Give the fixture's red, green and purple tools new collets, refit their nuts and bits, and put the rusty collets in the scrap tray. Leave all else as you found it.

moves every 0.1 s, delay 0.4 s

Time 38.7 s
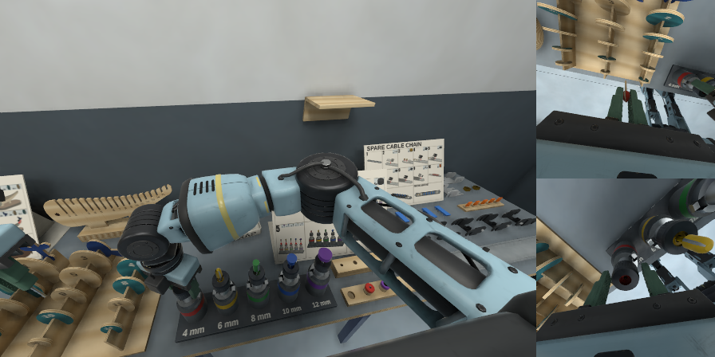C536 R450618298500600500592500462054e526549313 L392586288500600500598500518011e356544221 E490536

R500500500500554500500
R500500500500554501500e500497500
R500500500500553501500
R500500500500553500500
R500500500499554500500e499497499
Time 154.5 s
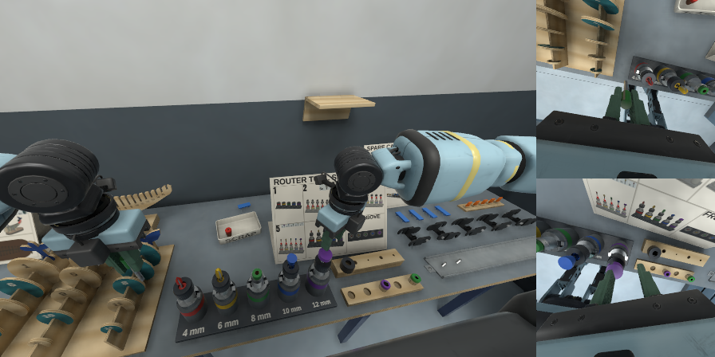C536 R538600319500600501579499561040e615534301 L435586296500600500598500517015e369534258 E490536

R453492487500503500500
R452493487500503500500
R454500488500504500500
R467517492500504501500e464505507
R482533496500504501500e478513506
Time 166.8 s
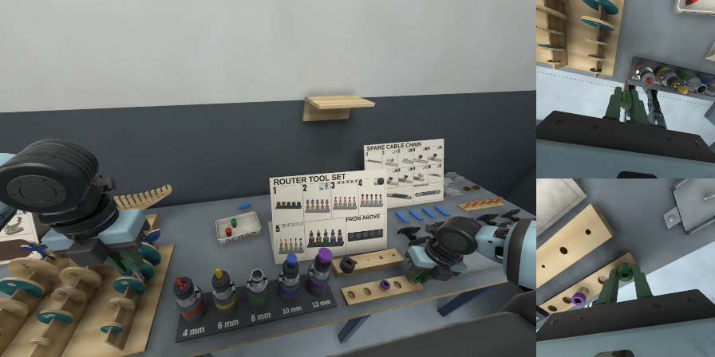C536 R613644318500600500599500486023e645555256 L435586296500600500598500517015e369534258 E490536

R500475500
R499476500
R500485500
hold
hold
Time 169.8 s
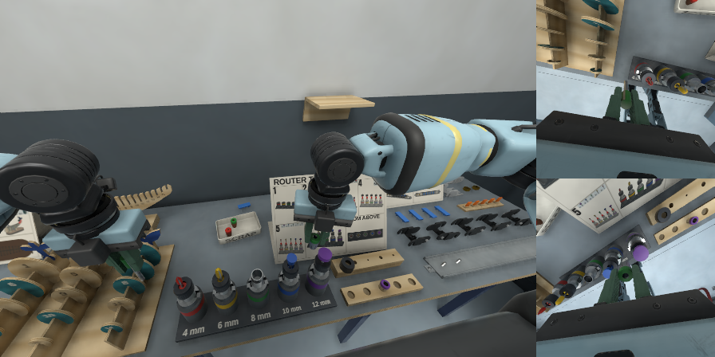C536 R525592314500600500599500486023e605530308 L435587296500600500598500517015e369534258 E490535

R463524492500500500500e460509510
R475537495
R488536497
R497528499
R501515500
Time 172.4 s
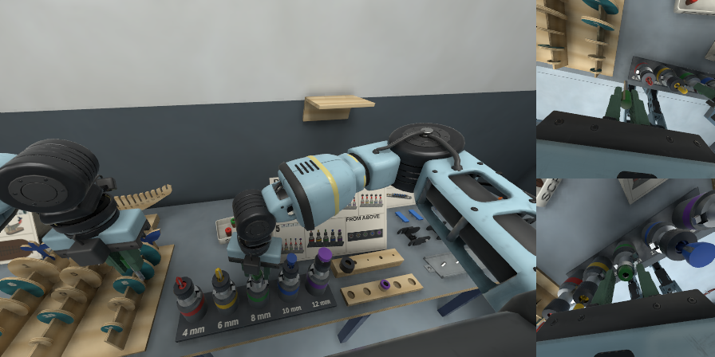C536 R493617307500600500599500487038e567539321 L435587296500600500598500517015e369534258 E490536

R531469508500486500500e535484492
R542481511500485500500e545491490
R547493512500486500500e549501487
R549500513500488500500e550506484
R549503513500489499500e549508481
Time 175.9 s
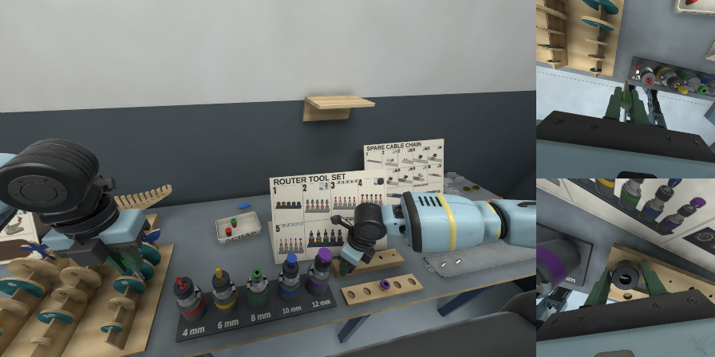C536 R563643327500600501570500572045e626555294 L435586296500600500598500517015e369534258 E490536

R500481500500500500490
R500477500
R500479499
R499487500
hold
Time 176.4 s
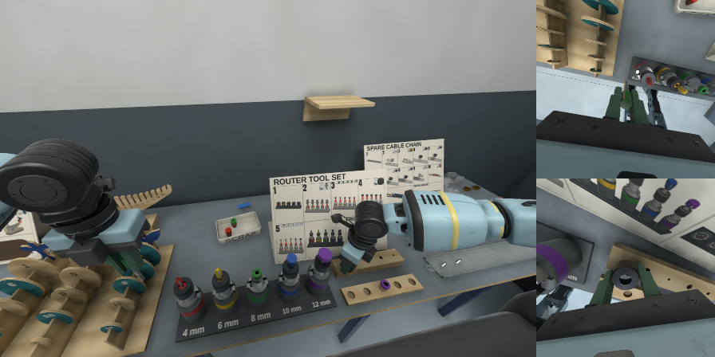C536 R563640327500600500569500572041e626554293 L435586296500600500598500517015e369534258 E490536

R500499500
hold
hold
hold
R500488500500498500500
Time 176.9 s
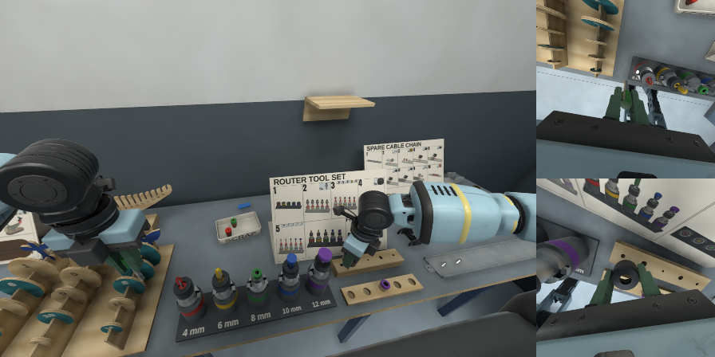C536 R563633327500600500570500572041e628551292 L435586296500600500598500517015e369534258 E490536

R500474500500497500500
R499461500500496500500
R497453499500494500500e503483495
R489450496500493500500e499481500
R480454494499492500500e492481508
R467465491499492500500
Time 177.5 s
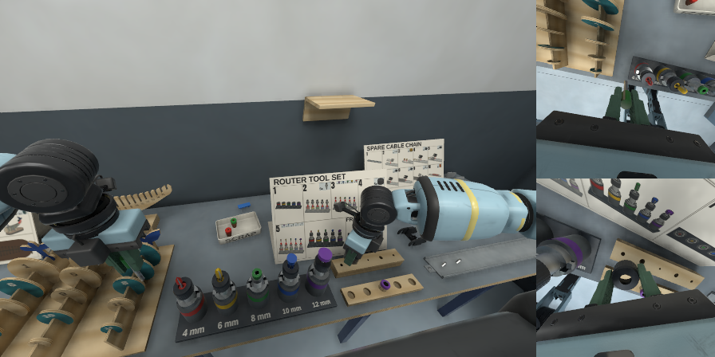C536 R563627326500600501568500573041e629550290 L435586296500600500598500517015e369534257 E490536

R457475489500493500500
R451485487500493500500
R449492486500493500500e461486531
R449495486500494500500e457487529
R449494486500494500500e455489527
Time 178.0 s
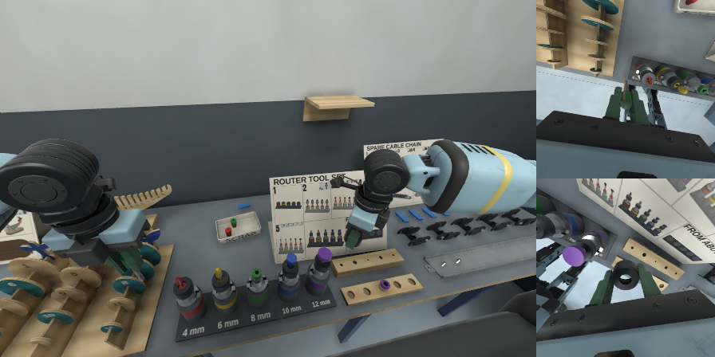C536 R554603324500600500557500582041e626540293 L435586296500600500598500517015e369534258 E490536

R449494486500494501500e453490524
R449495486500494501500e451492521
R449496487500493500500e449493517
R450502486500493500500e448497514
R456516488500493500500e453507512
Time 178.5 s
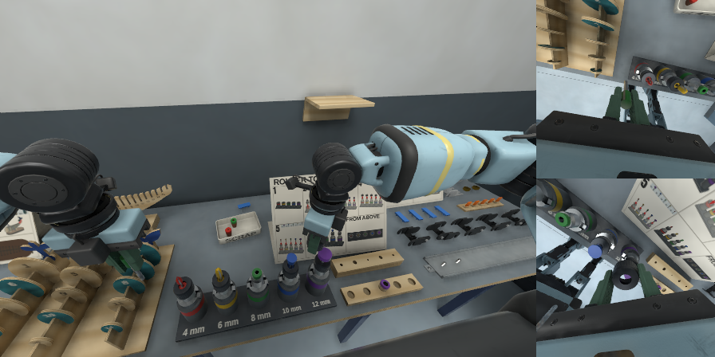C536 R526597316500600501546499589041e603533309 L435586296500600501598500517015e369534258 E490535

R465528491500492501500e461515509
R480531495500493501500e476517506
R492527498500496501500e489515504
R499516500500498500500
hold
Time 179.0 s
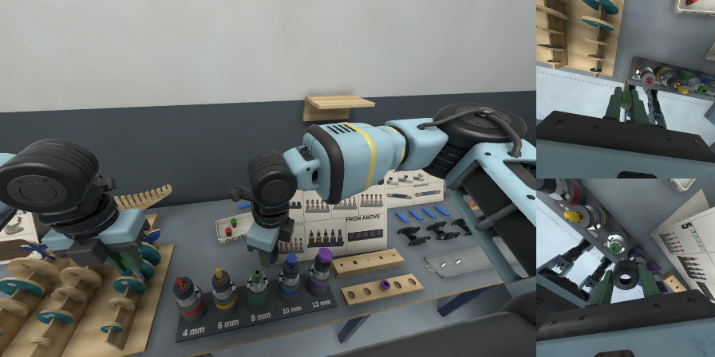C536 R499599308501600500534499594041e576531319 L435586296500600500598500517015e369534258 E490535

hold
hold
R500505500500494500500
R500509500500487500500
R500511500500484500500
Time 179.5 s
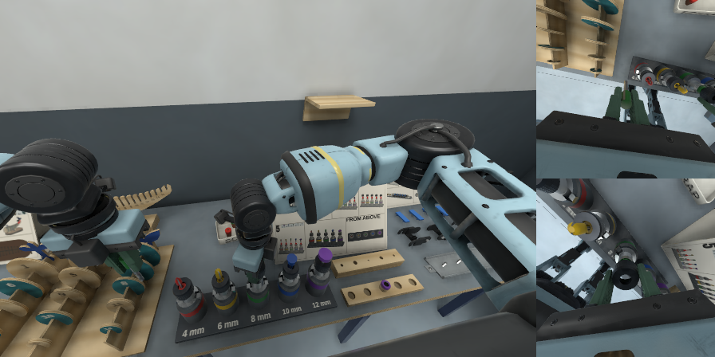C536 R494610306500600500527500596041e568537320 L435586296500600500598500517015e369534257 E490536

R500511500500484500500
R500511500500485500500
R500510500500490500500
R500506500500515501500e500501500
R500501500500541501500e500498499
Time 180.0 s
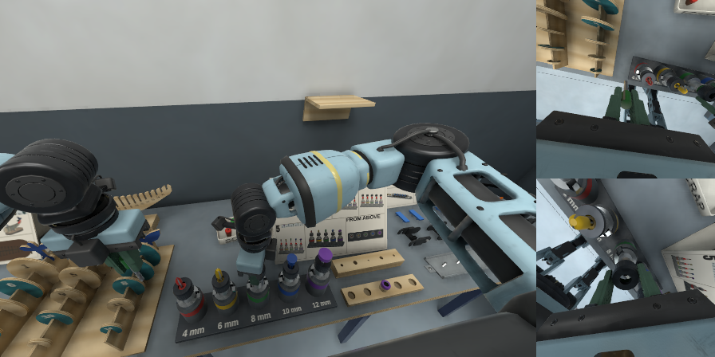C536 R494613306500600500512500599041e568540321 L435586296500600500598500517015e369534257 E490536

R501500500500552500500
R501500500500555500500
R501500500500555500500e499499500
R501500500500554500500
R501500500500554500500
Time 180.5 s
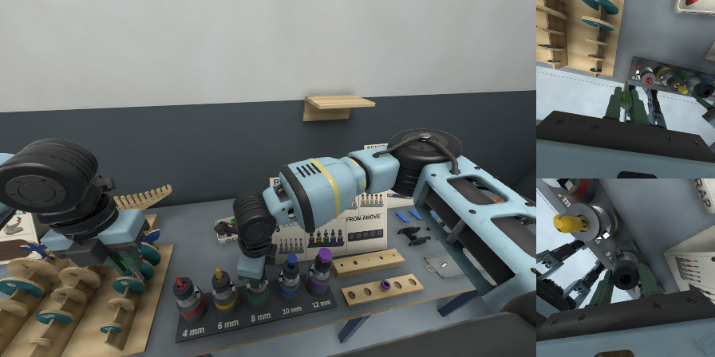C536 R494617307499600500527500596041e568542321 L435586296500600500598500517015e369534257 E490536

R501500500500555500500e499499500
R501500500500555500500
R501500500500554500500
R501500500500554500500e499498500
R501500500500555500500
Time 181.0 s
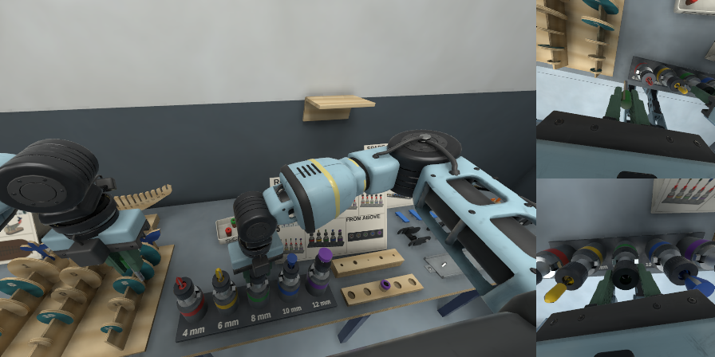C536 R494617307499600500597501526041e568542321 L435586296500600500598500517015e369534258 E490536

R501500500500555500500
R501500500500555500500e498499499
R501500500500554500500
R501500500500554500500
R501500501500555500500e498499500
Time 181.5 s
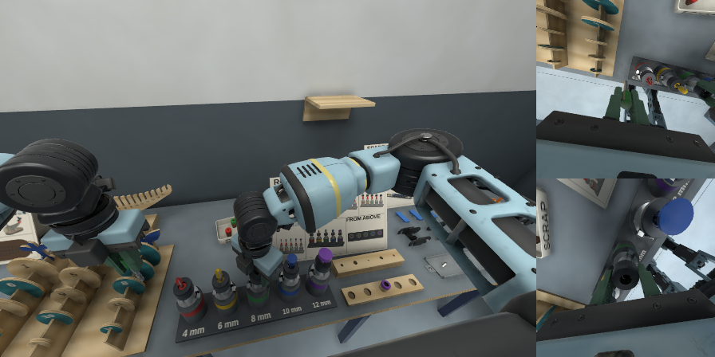C536 R494617306499600500570501429041e568542321 L435586296500600500598500517015e369534257 E490536

R501500501500555500500
R501500500500554500500
R501500500500554500500e498498500
R501500500500555500500
R501500500500555500500
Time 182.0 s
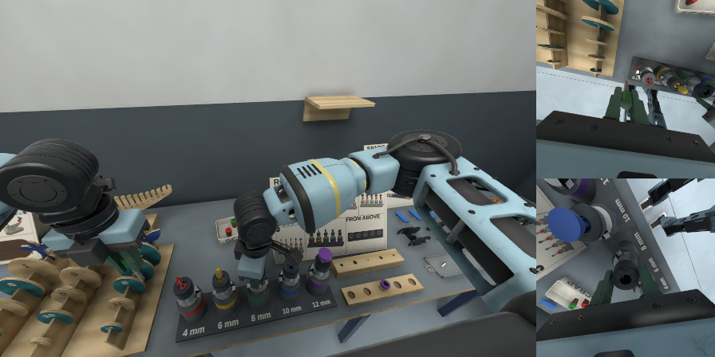C536 R494618307499600500474500403041e568542321 L435586296500600500598500517015e369534258 E490536

R501500500500554500500e499498499
R501500500500554500500
R501500500500555500500
R501500500500555500500e498498500
R501500500500554500500
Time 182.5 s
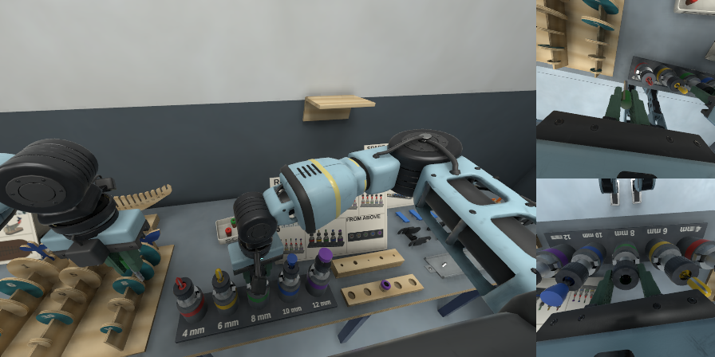C536 R494617306499600500403499474041e568542321 L435586296500600500598500517015e369534257 E490536

R501500500500551500500
R501500500500532500500
hold
hold
hold
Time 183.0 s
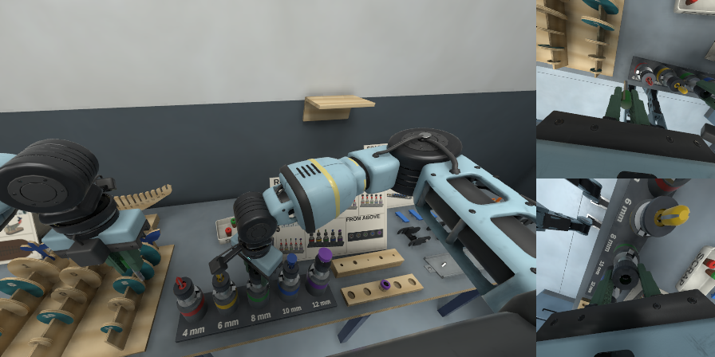C536 R494618307499600500429499570041e568542321 L435586296500600500598500517015e369534258 E490536

R500500500500500499514
R500500500500500499513
hold
hold
R500500500500487500500
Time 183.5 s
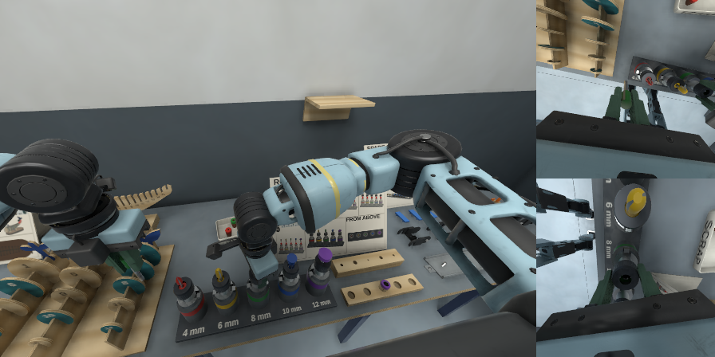C536 R494618307499600500451499587041e568542321 L435586296500600500598500517015e369534258 E490536

R500500500500465500500e500497500
R500500500500450500500
R500500500500446500500
R500500500500446500500e500500500
R500500500500446500500
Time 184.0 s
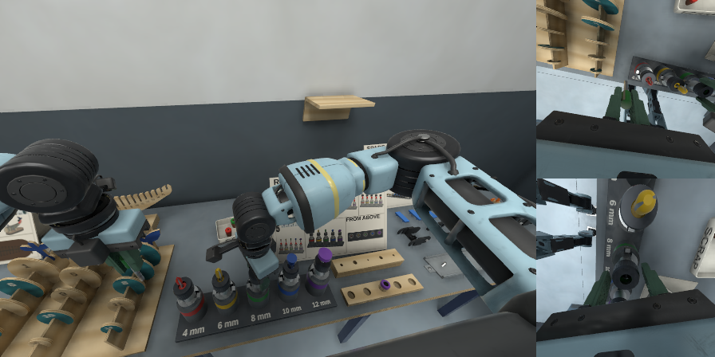C536 R494618307500600500439500579054e568542321 L435586296500600500598500517015e369534258 E490535

R500500500500445499500
R500500500500445499500e499499500
R500500500500446500500
R500500500500446500500
R500500500500446500500e500499500
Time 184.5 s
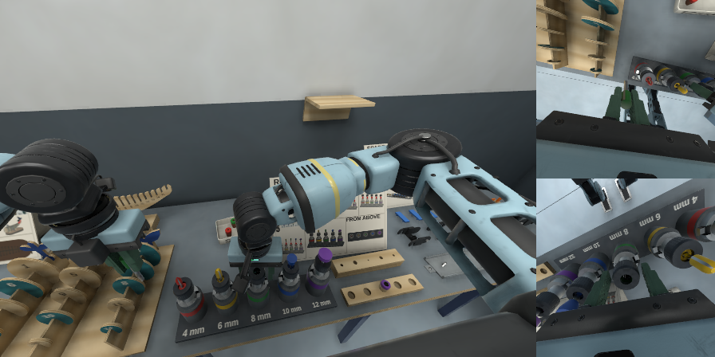C536 R494618307500600500401500488054e568542321 L435586296500600500598500517015e369534257 E490536

R500500501500446500500
R500500500500445500500
R500500500500445500500e499499500
R500499500501446500500
R500500500501446500500
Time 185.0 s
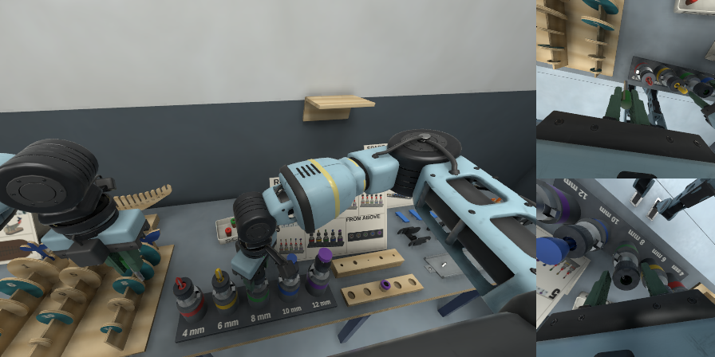C536 R494618307500600500460500408054e568542321 L435586296500600500598500517015e369534257 E490536

R500501500500446499500e499500499
R500500500500446499500
R500499500500445500500
R501501500500445500500e500500501
R500500500500446500500
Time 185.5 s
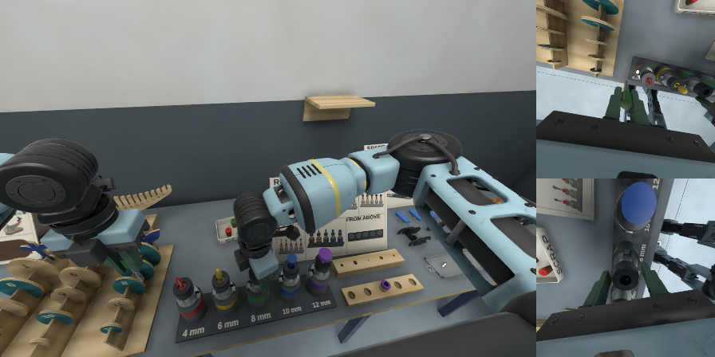C536 R494618307499600500560501420054e568542321 L435586296500600500598500517015e369534257 E490536

R500500500500446500500
R500499500500446500500e500498499
R500500500501446500500
R500500500501445500500
R500501500500445499500e499500500
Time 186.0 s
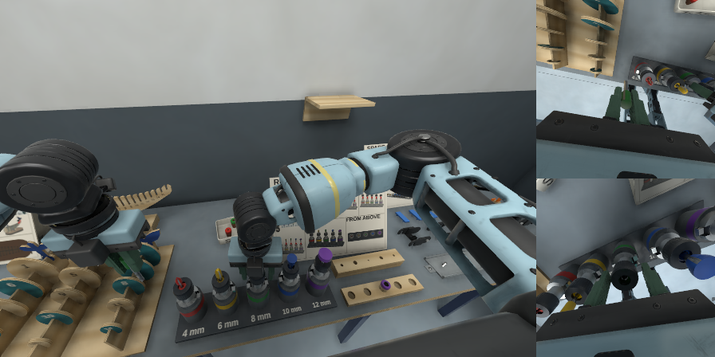C536 R494618306500600500599500511054e568542321 L435586296500600500598500517015e369534257 E490536

R500499500500446500500
R500499500500446500500
R500501500500458500500e499499500
R500500500500480500500
hold
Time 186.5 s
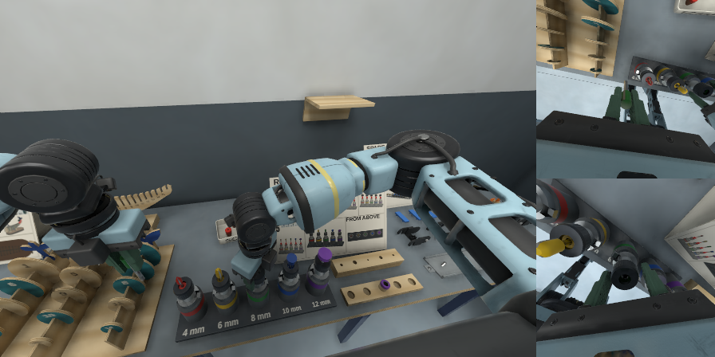C536 R494618307500600501540499592054e568542321 L435586296500600500598500517015e369534258 E490536

R500500500
R500500500500501500460
R500500500500500500460
R500500500500500500460
R500500500500500500490
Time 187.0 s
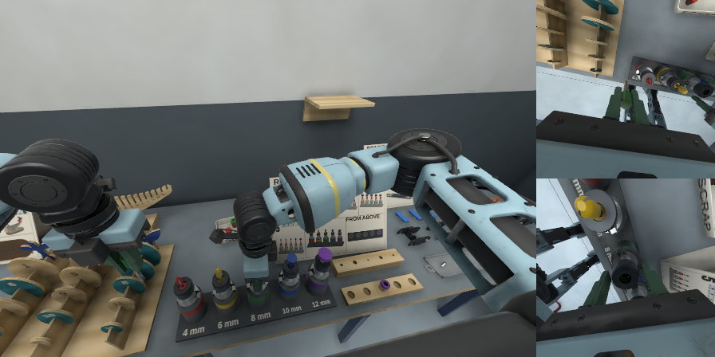C536 R494618307500600501492499600054e568542321 L435586296500600500598500517015e369534258 E490536

R500500500500513500490
R500500500500535500490
R500500500500549500500
R500501500500554500500e499499500
R500501501500555500500
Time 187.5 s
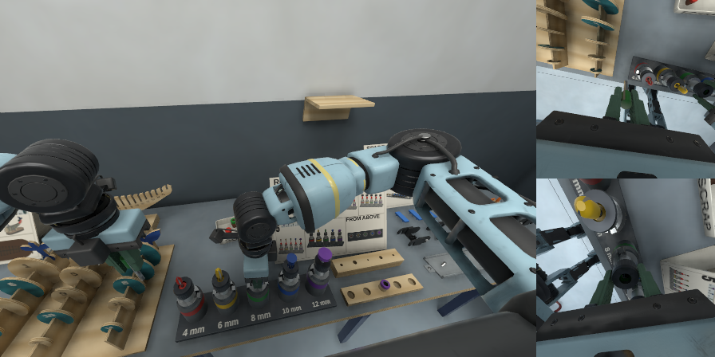C536 R494618307500600500495500600041e568542321 L435586296500600500598500517015e369534258 E490536

R500501501500554500500
R500501501500554501500e501500500
R500501501500555501500
R500501501500555500500
R501501502500554500500e500499500
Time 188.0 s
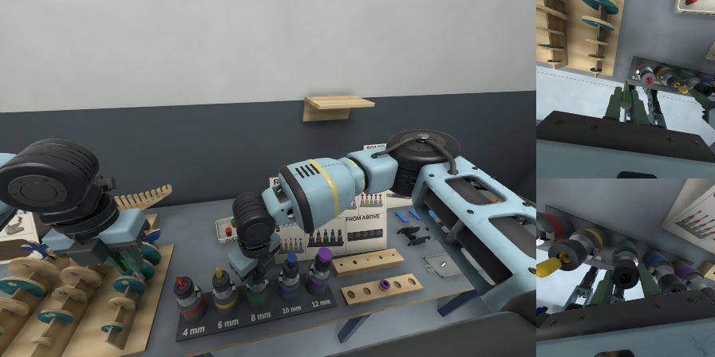C536 R494618307500600500578500562041e567542321 L435586296500600500598500517015e369534258 E490536

R501501502500554500500
R501501501501555500500
R501501501501555500500
R501501501500554500500e500498500
R502501501500555500500
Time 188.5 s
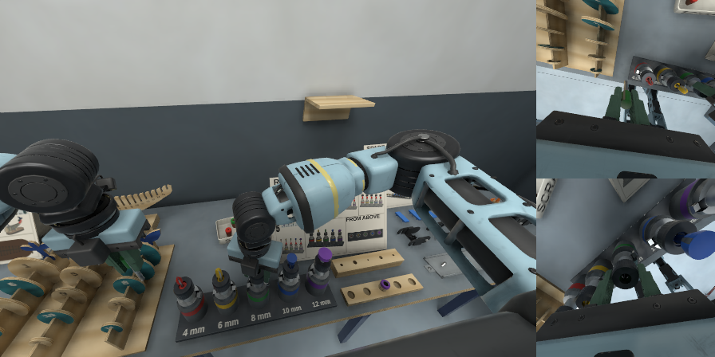C536 R493618307500600500593500464041e568542321 L435586296500600500598500517015e369534258 E490536

R502501501501555500500
R502501501500554499500e499499500
R502501501500554499500
R502501500500555499500
R502501500500555500500
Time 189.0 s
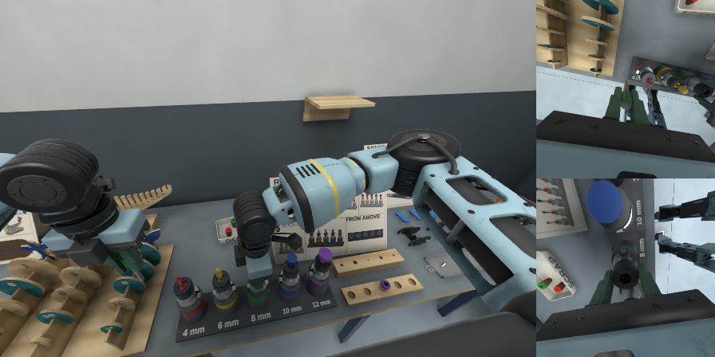C536 R493618307499600500515500401041e568542321 L435586296500600500598500517015e369534258 E490536

R502501500500554500500e499498500
R502501500500554499500
R501501500500555499500
R501501499500555500500
R501501499500555500500e499498499
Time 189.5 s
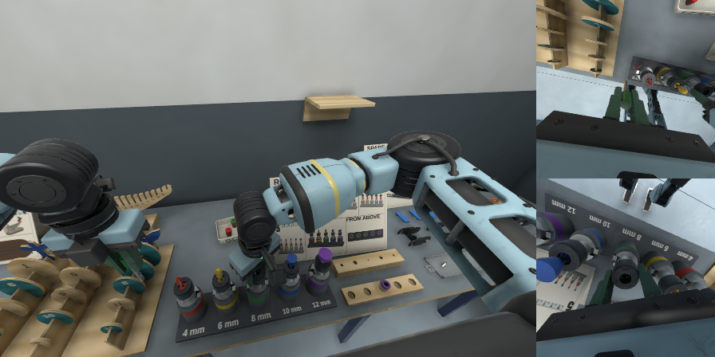C536 R493618307499600500422499437041e568543321 L435586296500600500598500517015e369534257 E490536

R501501499500554500500
R501501499500554500500
R500501499500554500500e499499500
R500501499500542500500
R500500500500520500500
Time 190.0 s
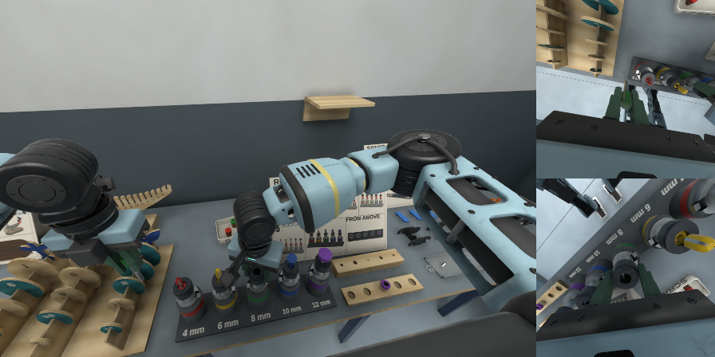C536 R493618307499600500407499536041e568542321 L435586296500600500598500517015e369534258 E490536

hold
hold
R500500500500500500515
R500500500500500500513
hold
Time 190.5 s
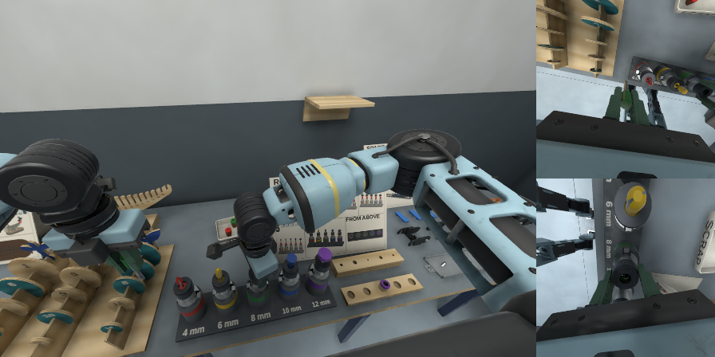C536 R494618307499600500451500587041e568542321 L435587296500600500598500517015e369534258 E490536

hold
R500500500500496499500
R500500500500477499500
R500500500500456500500
R500500500500447500500e500499500
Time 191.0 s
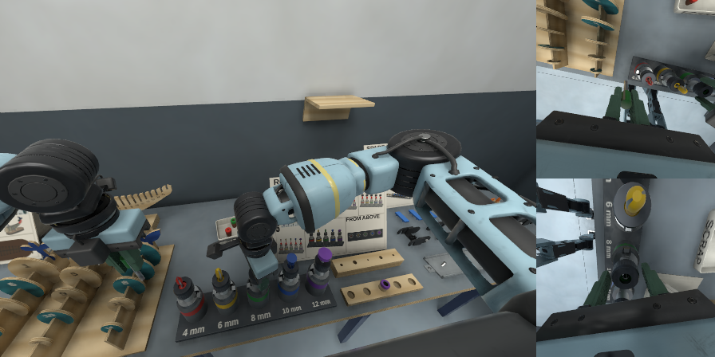C536 R494618307499600500451500587054e568542321 L435586296500600500598500517015e369534258 E490536

R500500500500446500500
R500500500500446500500
R500501500500446500500e500499500
R500500500500445500500
R500500500500445500500
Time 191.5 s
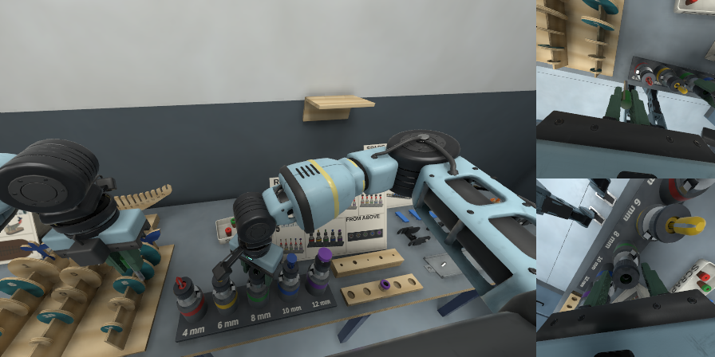C536 R494618307500600500408500539054e568542321 L435586296500600500598500517015e369534258 E490536

R500500500500446500500e499499500
R500500500500446500500
R500500500500446500500
R500500500501446499500e499499500
R500500500501445499500
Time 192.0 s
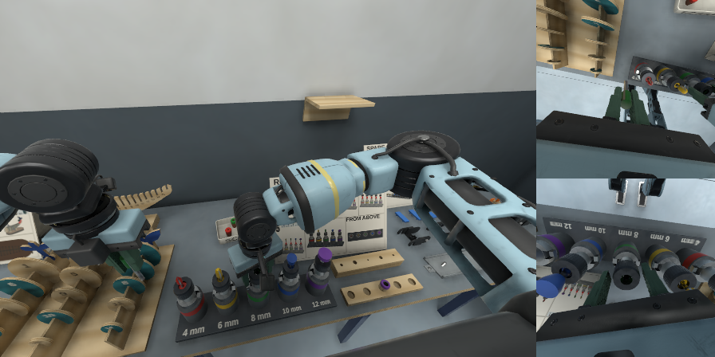C536 R494618307500600500420500440054e568543321 L435586296500600500598500517015e369534258 E490535

R500500500500445500500
R500500500500446500500e500499500
R500500500500446500500
R500500500500446499500
R500500500500446499500e499499500
